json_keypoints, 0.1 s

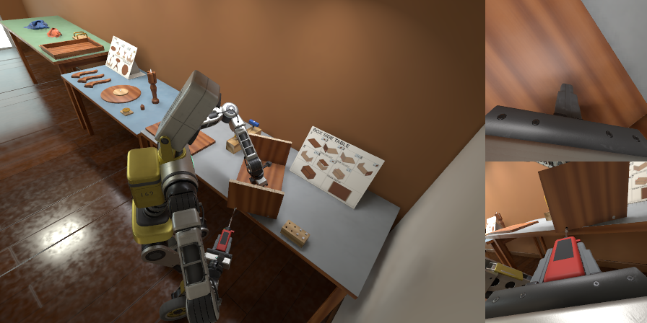R 216 -170 753, 51 86 1, 86 -51 0, 42. L 482 74 772, 32 6 -95, 17 -99 0, 0. Base. Camera 17 -752 1780, 28 69 -66, 95 -30 9
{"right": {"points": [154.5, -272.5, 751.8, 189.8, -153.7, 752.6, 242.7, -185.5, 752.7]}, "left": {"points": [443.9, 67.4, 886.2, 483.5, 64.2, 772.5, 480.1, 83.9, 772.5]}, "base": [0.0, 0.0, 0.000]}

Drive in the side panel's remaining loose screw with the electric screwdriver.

{"right": {"points": [158.5, -268.2, 751.8, 198.0, -152.0, 752.8, 242.4, -178.6, 752.7]}, "left": {"points": [441.9, 66.5, 865.4, 478.2, 62.1, 750.6, 474.9, 81.8, 750.6]}, "base": [0.1, 0.1, 0.000]}
